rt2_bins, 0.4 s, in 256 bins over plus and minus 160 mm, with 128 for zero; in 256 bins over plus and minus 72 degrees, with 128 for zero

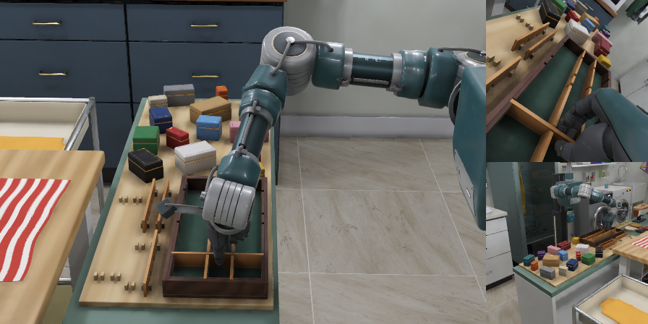R 517 -20 847, 2 -9 -100, 3 -100 9, 4, tips 15 37 124, 24 56 125, 7 56 126, -9 40 63, -21 38 55. Base. Camera 442 1108 1647, 3 -88 -47, -100 -3 1

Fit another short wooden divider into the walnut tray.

0 142 128 156 128 128 150 199 128 122 128 128 135 128 128 136 128 128 128 129 128 128 131 128 128 128
